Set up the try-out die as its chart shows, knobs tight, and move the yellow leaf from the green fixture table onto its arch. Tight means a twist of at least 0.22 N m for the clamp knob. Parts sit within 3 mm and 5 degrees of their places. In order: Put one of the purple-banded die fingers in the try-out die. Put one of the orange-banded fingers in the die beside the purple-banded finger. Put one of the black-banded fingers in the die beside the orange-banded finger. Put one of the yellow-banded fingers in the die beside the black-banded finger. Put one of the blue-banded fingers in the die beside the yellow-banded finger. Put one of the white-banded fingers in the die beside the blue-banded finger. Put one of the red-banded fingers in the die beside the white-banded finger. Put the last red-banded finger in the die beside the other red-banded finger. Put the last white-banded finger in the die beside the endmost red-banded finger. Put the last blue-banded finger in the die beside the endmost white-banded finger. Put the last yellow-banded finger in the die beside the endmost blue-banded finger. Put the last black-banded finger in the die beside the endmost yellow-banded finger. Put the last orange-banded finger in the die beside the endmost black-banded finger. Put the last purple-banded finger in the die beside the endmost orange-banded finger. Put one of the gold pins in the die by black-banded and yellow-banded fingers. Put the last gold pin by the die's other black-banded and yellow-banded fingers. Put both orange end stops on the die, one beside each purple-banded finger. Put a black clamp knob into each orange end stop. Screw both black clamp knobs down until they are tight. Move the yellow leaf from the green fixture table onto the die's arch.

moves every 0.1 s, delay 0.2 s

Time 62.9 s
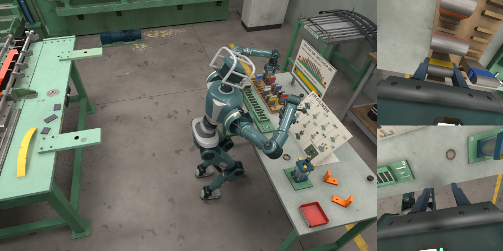C547 R639784508500600500523500403054e605761449 L666824690500600500402501478050e590766692

L500499500500500500490
L500492500
L500482500
L501463499
L501447499
L501442499
L499447498500499499500e501478490
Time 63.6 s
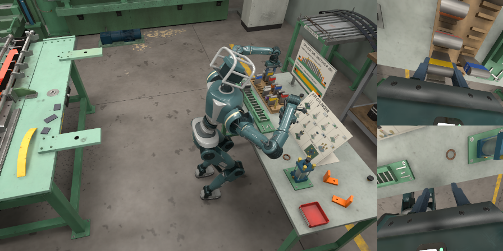C547 R639784509500600500523500403054e605761449 L666815691500600500402500478050e590764691

L494459494e495480494
L487472489
L476486480
L467494471
L461497466
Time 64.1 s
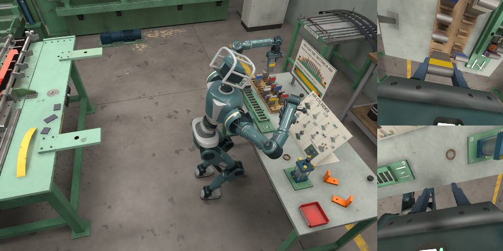C547 R639784508500600500523500403054e605761449 L662794687501600500403501477050e589754689

L459497463
L458498462
L458498462e476499508
L458498463e479499506
L458498462e482500505
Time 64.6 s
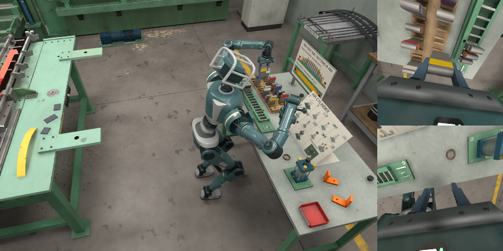C547 R639784509500600500523500403054e605761449 L640794668501600501403501477050e573754696

L459499463e486499503
L463500467e488498502
L472507475e492500502
L482517484e496504503
L492530492e499509504
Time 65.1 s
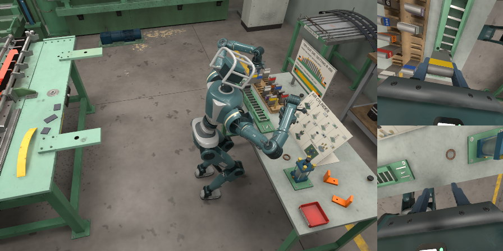C547 R639784508500600500523500403054e605761449 L619795650501600501403502477050e564754699

L497537497500500500500e501513505
L499531499e501511504
L499520499e501506502
L500508499
hold
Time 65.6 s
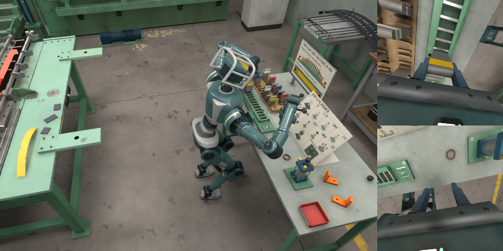C547 R639784509500600500523500403054e605761449 L616811647501600501403502477050e563759701

L500497500
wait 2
L499500501500501500500
L498503503
L498506502500501501500
L499508501
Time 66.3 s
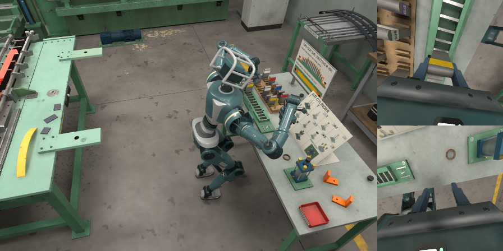C547 R639784508500600500523500403054e605761449 L616813647501600501402502478050e563760701

L500510500
L499512500
L499511500
L499508499
hold
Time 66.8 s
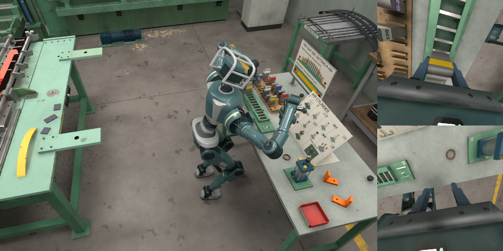C547 R639784508500600500523500403054e605761449 L615820648501600501402501479050e563763702

L499500500
hold
hold
L500498500
hold
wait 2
